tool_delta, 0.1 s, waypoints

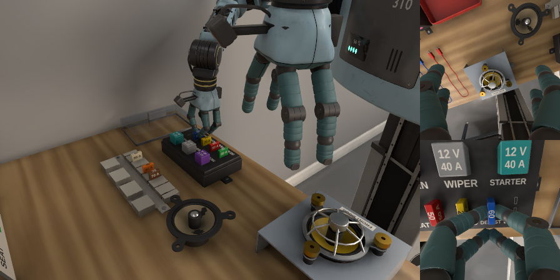R -15 421 738, -3 100 2, -59 -3 80, 1, tips 18 -7 129, 19 10 131, -19 4 130, -19 -5 130. L 87 171 316, 0 100 0, -24 0 97, 112, tips 19 66 131, 19 -66 131, -19 -66 131, -19 66 131. Base. Camera 1328, 0 52 85, 100 -1 0

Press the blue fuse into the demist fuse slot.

R499499507501499500499t501532475i500453454m500457454r500543455 L501500500 B500500500
